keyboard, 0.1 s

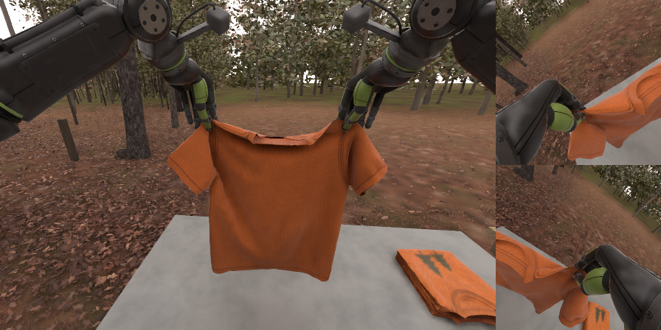R 205 94 435, -13 98 13, 3 -13 99, 0, tips 18 53 119, 22 62 127, 3 52 124, -13 49 122, -27 51 109. L -84 92 463, 16 98 10, -16 13 -98, 0, tips 15 -42 124, 22 -51 126, 3 -47 125, -13 -47 122, -27 -49 109. Base. Head 5 22. Camera 621, 0 38 93, 100 0 0

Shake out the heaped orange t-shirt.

R> d1 f1 s1 L> f2 B 1 0 0.0
